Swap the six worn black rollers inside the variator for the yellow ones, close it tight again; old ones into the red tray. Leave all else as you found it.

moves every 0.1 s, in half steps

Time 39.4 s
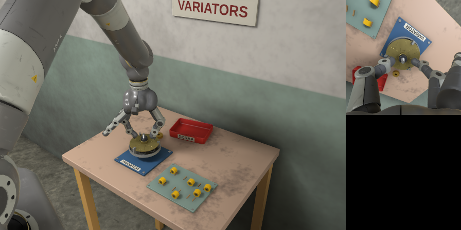C530 R469642465500600499401500512042t500466676i530625657m500531678r470622660e452508392

R499526499
R500518500t500504500m500496500r500503497
R500510500t500511500m500489500
R500504500t500506499i500498502m500491498r500502498
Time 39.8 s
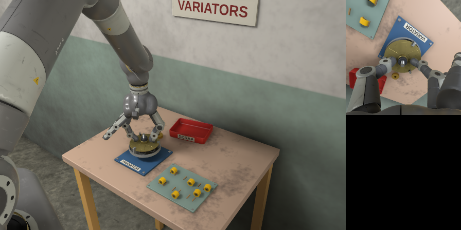C530 R469645465500600499401500512033t500471676i530625657m500527678r470621660e453510393

Rt500515495i500494505m500477492r500499501
Rt500522491i500493506m500466484r500496504
Rt500524491i500493506m500464484r500493506
Ri500492506r500492506
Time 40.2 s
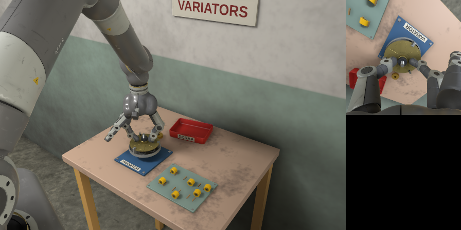C530 R469645465500600499401500512031t500472675i530618663m500526678r470616665e452510393

Ri500492506r500492506
Ri500492506r500493505
Ri500492505r500494504
Rr500497502
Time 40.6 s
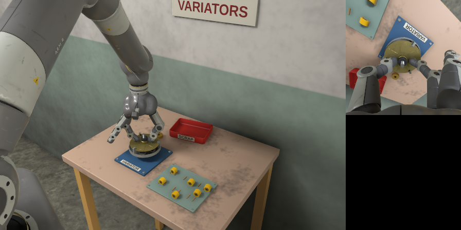C530 R469645465500600499401500512031t500472675i530608670m500526678r470608670e452510393

Ri500497502r500498501
Ri500496502r500498501
Ri500495503
R501492499i500497502r500497502
R501480499i500497501r500497502
R500470500t500524491i500499500m500463483
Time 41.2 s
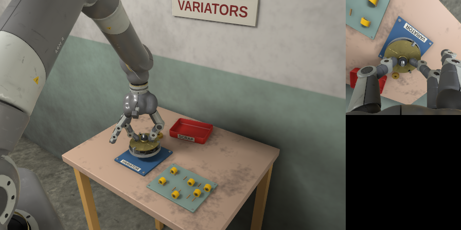C530 R469644464500600499401500512031t500472675i530602674m500526678r470604673e452509392

R500468500r500499500
R500468500i500497501r500501499
R500468500i500496502r500500499
R500462500i500495502r500497501e489480489
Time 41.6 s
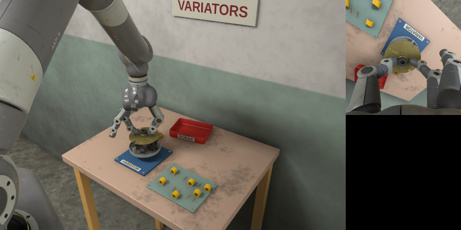C530 R469637464500600499401500512031t500472675i530599675m500526678r470603673e452506390

R494454503
R473462519i500497501r500494503
R455476535
R443506545
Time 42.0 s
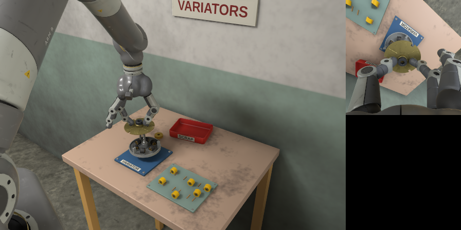C530 R464629468500600499401500512030t500472675i530595676m500526678r470598675e448504390

R440532545t500525491r500497501
R441546543
R443546545503500500500
R444550543
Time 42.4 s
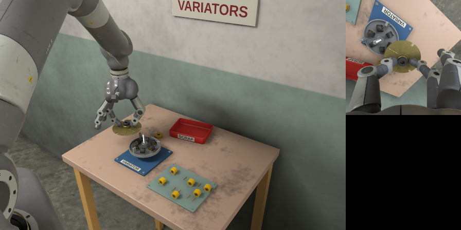C530 R451638479500600499401500512030t500472676i530595676m500526678r470595676e442514398

R447556538
R457566530
R469570523
R485564513
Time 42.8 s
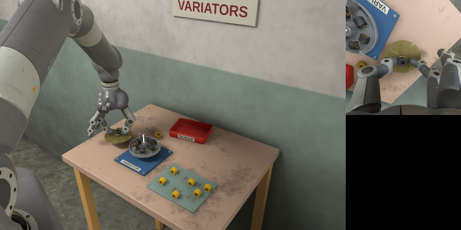C530 R441653486500600499401500512030t500472676i530595676m500526678r470595676e438528405

R496550504
R501524499
hold
R501500499
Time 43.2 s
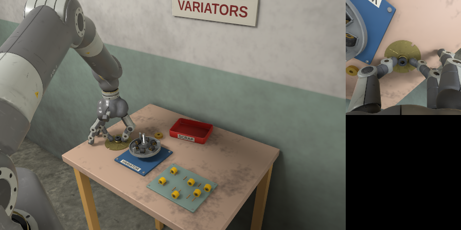C530 R440660486500600500401500512030t500472676i530595676m500526678r470595676e437533406

hold
R500500500t500524490
Rt500517493i500508496m500472488r500508496
R500498500t500505498i500520489m500491496r500520489
Rt500495500i500519489m500504500r500520488
R500496500t500494500i500520487m500506500r500516490
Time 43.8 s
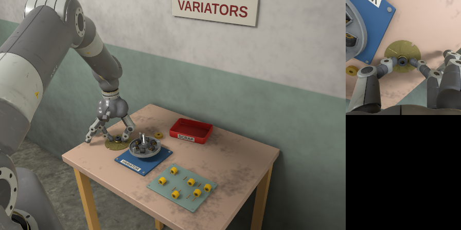C530 R440660486500600500401500512031t500472675i530610668m500526678r470610668e438533406

R500492500t500493500i500515489m500507500r500514489
R501490499t500496500r500511492
R500478497t500499500m500502500e491484494
R500464497t500504500m500496500
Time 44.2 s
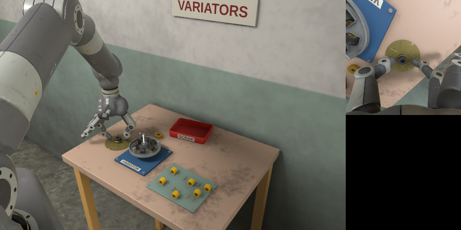C530 R440657486500600500401500512043t500466676i530623659m500532678r470624658e437531406

R504454499t500511500m500489500
R513450496501498501500t500511500m500489500
R536446482506496506500t500503499i500501499m500496499r500499501
R562444471509492508500t500511497i500498501m500484495r500495504
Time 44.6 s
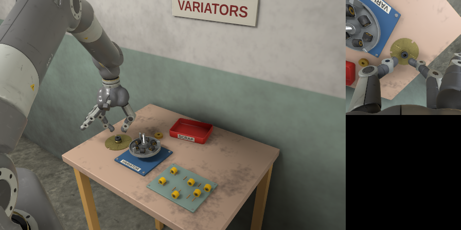C530 R444646485498600502401498511024t500475676i530623659m500523678r470624657e440521401

R584454462511490511500t500501500i500502498m500498500r500501500
R593472459514488514500t500510498i500500499m500486496r500497502
R593492459513488515500t500499502i500505495m500505503r500503497
R586504460513490513500t500505499i500503497m500493498r500499501
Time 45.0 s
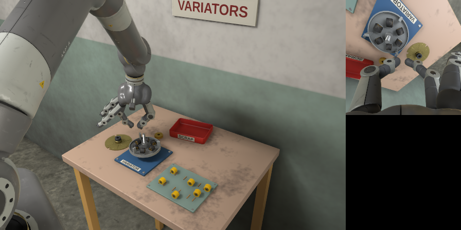C530 R463639476488599512401488501009t500481674i530619662m500513675r470622659e459510391

R559518474509492508500t500497502i500506495m500507503r500503498
R529528487504496504500
R510522496t500497501i500505496
R501508499i500503497
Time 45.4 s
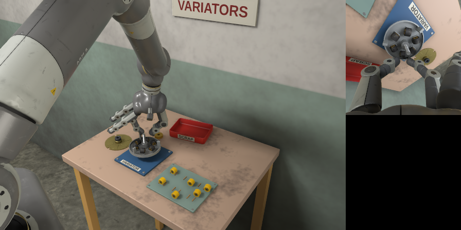C530 R471644473484597516401484497017t500479676i530623658m500519678r470625657e469512388

R500500497500500500500
hold
R500502500
R500508500
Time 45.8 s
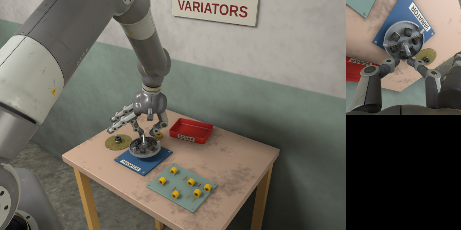C530 R471644472484597516401484497018t500478676i530624657m500520678r470625657e469512388

R500516500501500501500
R500520500
R501520499
R501516499
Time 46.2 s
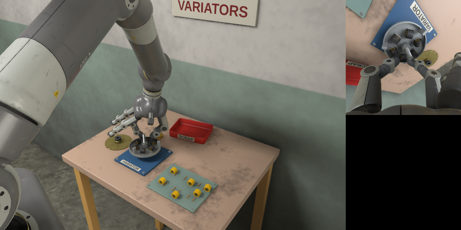C530 R471648472483597516401484496018t500478676i530625657m500519678r470625657e470514389

R500514500t500504500m500496500
Rt500505500m500495500
R500504500m500501500
R500502500t500501500m500502500
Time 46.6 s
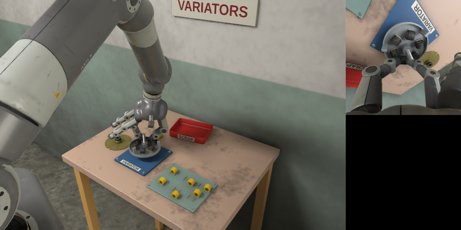C530 R471650472483597516401484496013t500481676i530625657m500517678r470625657e470515389

Rt500506497i500497502m500488495r500498501
Rt500513494i500493506m500475489r500495505
Rt500519491i500493506m500467484r500492506
R500498500t500513495i500492506m500477490r500492506
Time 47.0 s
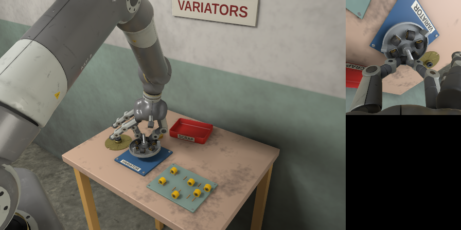C530 R471650472483597516401484496009t500483675i530619661m500515677r470620661e470516389

R501490501t500507497i500492506m500486495r500492506e490492502
R501476501i500492506m500487495r500492506e489484497
R503458503i500492505r500492505
R510446507500504497500i500492505m500487495r500492505
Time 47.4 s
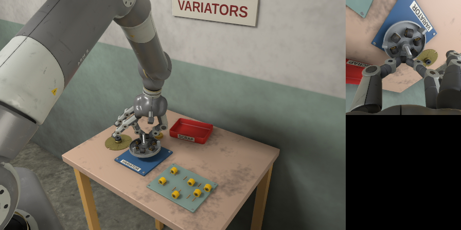C530 R472645473483597516401484497010t500482675i530610668m500515677r470610668e469512388

R539450529500516494500i500492505r500492505
R567468551500526492500i500492505r500492505
R585494565501532490500t500510496i500492504m500484493r500492505
R587512568504534487500t500512496i500494503m500481492r500493503
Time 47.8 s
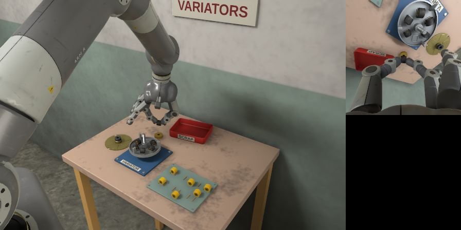C530 R485638483492598519402489514010t500482675i530601674m500515677r470601674e467515391

R586520566505534486500t500514494i500496502m500478490
R586520566507536487500t500516493i500496502m500475488r500497501
R587528568508536489500t500517492i500497501m500472486r500498501
R583536564510532490500t500518492m500471486
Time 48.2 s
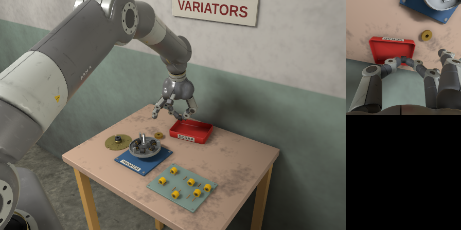C530 R504642498506597523408497540009t500483675i530595676m500515677r470596676e466532400

R564556548508524491500
R544570535507516493500
R524564518506508494500
R509546506
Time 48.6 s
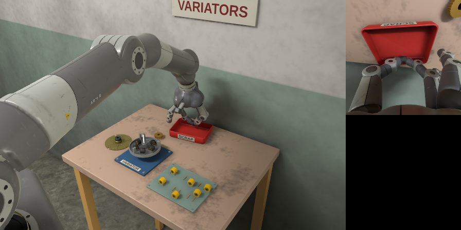C530 R515655506514596525414499552009t500483675i530595676m500515677r470595676e468554404

R500522500
Rt500516493i500499500m500474488r500499500
Rt500510496i500498501m500483493r500498501
Rt500507497m500488495
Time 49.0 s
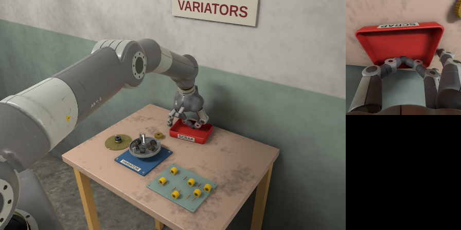C530 R515658506514596526414499551009t500482675i530593677m500515677r470594677e468556404

Rt500505498m500490496
Rt500502499i500501500m500496499r500501500
Rt500500499m500501500
Rt500499500m500502500
Rt500499500
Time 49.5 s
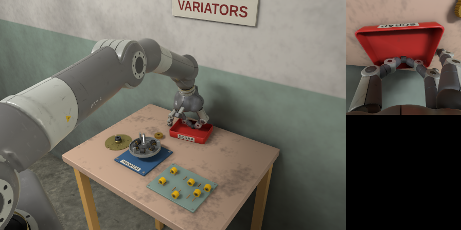C530 R515658506514596526414499551013t500481675i530594677m500517678r470595677e468556404

Rt500499500
Rt500496500m500502500
R501498499m500503500
R501496499t500498500i500503498r500503498
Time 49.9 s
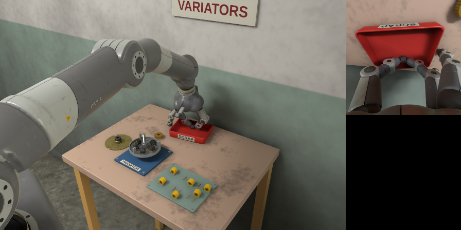C530 R515658506514596526414499551017t500478675i530594677m500519678r470595677e468555404

R500492500t500498500i500516491m500503500r500515492
R500488500t500498501i500517491r500517491
R500480500i500516490r500519488
R499472499i500519486r500518486
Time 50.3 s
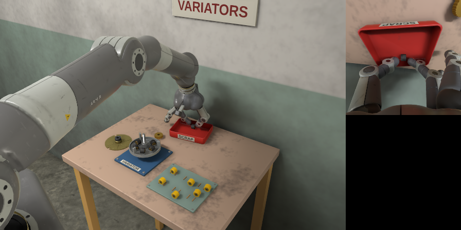C530 R515655506514596526414499551022t500476675i530610668m500522678r470611668e468553404

R496458496499500501500t500504499i500512491m500492498r500512491
R490448487497498503500t500502500i500510492m500498500r500509493
R473440468492496506500t500507498i500501499m500490497r500501499
R451438447486492509500t500499500i500502498m500502501r500501499e479408485
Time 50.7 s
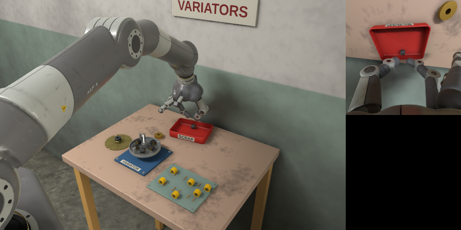C530 R512645502512596524413498550016t500479675i530623658m500517677r470624658e467541402

R437450433483488512500t500499501r500501499
R428466422480488514500r500503497
R428476419479488516500t500499501i500501499r500505496
R425476419479486516500
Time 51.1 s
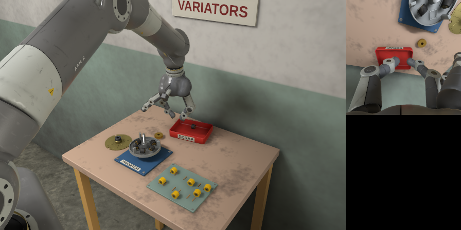C530 R497636486501599512409496542018t500478676i530624657m500519678r470622660e463522396

R425476419480486517500
R425478419480486517500r500501499
R425482419480486517500
R425492422482488519500e488468480
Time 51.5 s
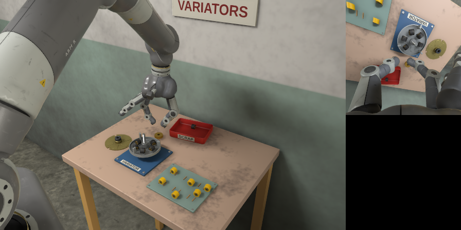C530 R480631468489599499406490533018t500478676i530624657m500519678r470625657e461509390

R437524433485490516500
R452556448487490513500
R474564472492494509500
R491552489
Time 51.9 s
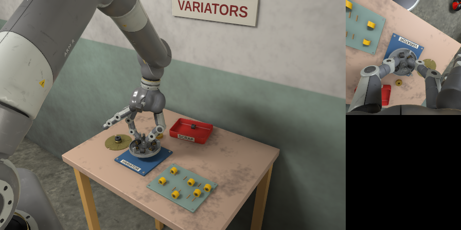C530 R470640457481598489405484528018t500478676i530624657m500519678r470625657e461510390

R497528497
hold
hold
hold
R500508497
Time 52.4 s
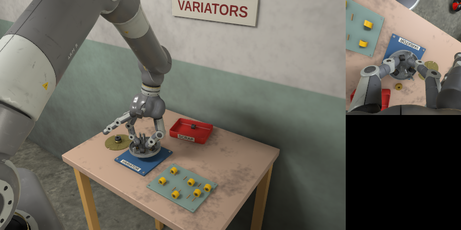C530 R469644456480597489405484528018t500478676i530624657m500519678r470625657e461512392

R500518497497500500500
R500522497
R500520500500500500500
R500516500
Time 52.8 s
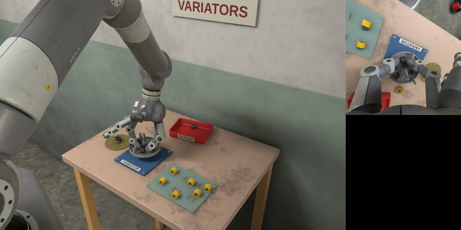C530 R469648456480597488405484528018t500478676i530624657m500519678r470625657e462515393

R499512499t500505500m500497501
R499510499m500496501
Rt500505500m500501500
Rt500501500m500499500
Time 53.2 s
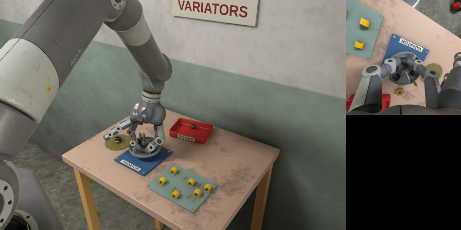C530 R469650456480597488405484528013t500482676i530624657m500518679r470625657e462516394

Rt500507497i500497503m500487494r500497503
Rt500514494i500494505m500475489r500493506
Rt500519491i500493506m500468484r500493506
Ri500492506r500492506
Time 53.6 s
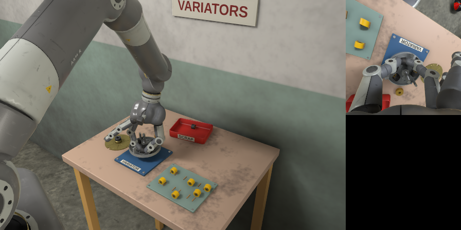C530 R469650456480597488405484528009t500483675i530620661m500515677r470619662e462516394

R501490499t500519491i500492506r500492506
R501476499i500492506r500492506
R500454500i500492505r500492505
R501434501t500516493i500492505m500473488r500492505
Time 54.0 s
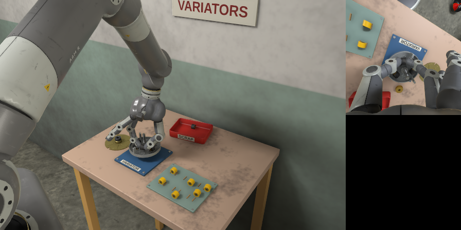C530 R469645456480597488405484528009t500483675i530611668m500515677r470610668e462513392

R510416513503506497500t500511496i500492505m500481493r500492505
R523414528506514494500t500508497i500492505m500485495r500492505
R543452553510528490500t500507497i500492505m500486495r500493504e487492502
R559504574513538487500t500510496i500492504m500483493r500496502
